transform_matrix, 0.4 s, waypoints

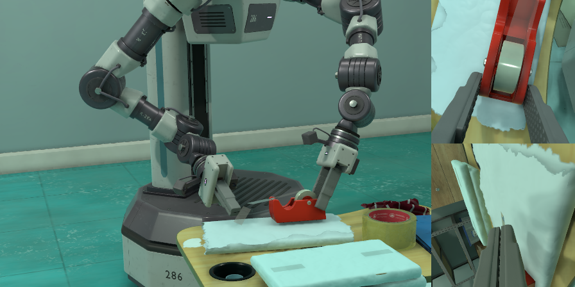R 215 -363 317, 71 -57 -43, -35 24 -90, 0. L 352 -258 319, -27 -39 -88, -55 81 -19, 46. Camera 750 -1518 737, -44 87 -21, 90 44 -3
right matrix: -0.614 -0.354 0.705 0.215 -0.789 0.238 -0.567 -0.363 0.033 -0.904 -0.425 0.317; gripper: 0.000
left matrix: -0.789 -0.551 -0.270 0.352 -0.433 0.812 -0.392 -0.258 0.435 -0.192 -0.879 0.319; gripper: 0.046

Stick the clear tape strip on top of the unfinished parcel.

right matrix: -0.420 -0.500 0.757 0.213 -0.881 0.026 -0.472 -0.376 0.217 -0.866 -0.452 0.319; gripper: 0.001
left matrix: -0.790 -0.551 -0.269 0.352 -0.432 0.812 -0.393 -0.258 0.435 -0.194 -0.879 0.319; gripper: 0.030
